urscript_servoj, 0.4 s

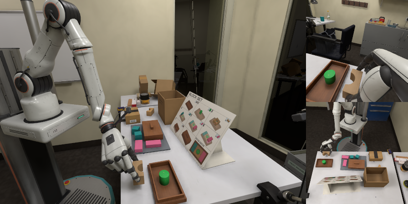R joints -6 36 136 58 -51 43, 590 -42 825, 45 13 -88, 45 -89 10, 57, tips 21 12 177, 21 118 178, 9 62 90, -14 59 81, -31 59 73. Torso joints 578. Camera 836 -483 1295, -32 89 -34, 94 33 -4
servoj([-0.0967, 0.6264, 2.3681, 1.0165, -0.8910, 0.7452])
rq_move(149)
set_thumb([0.021, 0.012, 0.177])
set_index([0.021, 0.118, 0.178])
set_middle([0.009, 0.062, 0.090])
set_ring([-0.014, 0.059, 0.081])
set_little([-0.031, 0.059, 0.073])
set_torso([0.578])

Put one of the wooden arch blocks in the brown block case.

servoj([-0.0969, 0.6140, 2.2417, 1.0477, -0.7699, 0.5668])
rq_move(176)
set_thumb([0.022, 0.034, 0.175])
set_index([0.023, 0.098, 0.177])
set_middle([0.009, 0.064, 0.090])
set_ring([-0.015, 0.060, 0.081])
set_little([-0.030, 0.059, 0.073])
